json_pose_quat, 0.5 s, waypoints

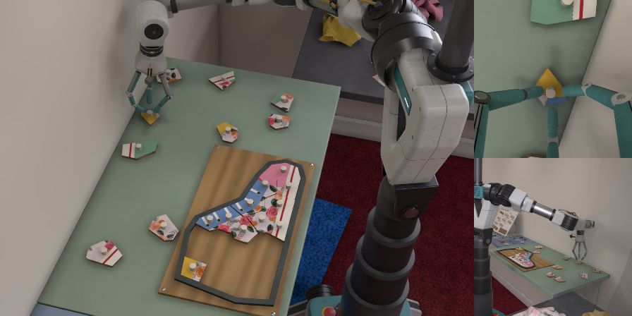R 557 -481 45, 12 -4 -99, 82 -56 12, 30, tips 0 -21 200, 19 11 200, -18 10 200. Base. Camera 462 1004 1420, -7 -68 -73, -100 9 1
{"arm": {"position": [0.557, -0.481, 0.045], "rotation": [0.045, 0.881, 0.468, 0.042], "gripper": 0.030, "thumb": [0.000, -0.021, 0.200], "index": [0.019, 0.011, 0.200], "middle": [-0.018, 0.010, 0.200]}, "base": [0.000, 0.000, 0.000]}

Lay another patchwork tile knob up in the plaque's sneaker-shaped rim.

{"arm": {"position": [0.557, -0.483, 0.036], "rotation": [0.044, 0.883, 0.466, 0.042], "gripper": 0.029}, "base": [0.000, 0.001, 0.000]}
